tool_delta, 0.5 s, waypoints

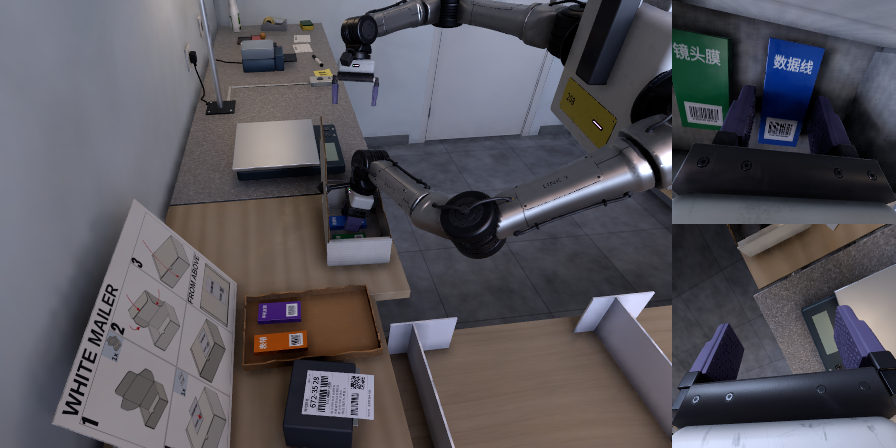R 50 488 1090, -6 91 -42, -99 0 14, 94. L 39 720 867, -26 97 -3, -8 0 100, 54. Camera 741, 0 65 76, 100 0 0

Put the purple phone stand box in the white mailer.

R500500500 L506495422
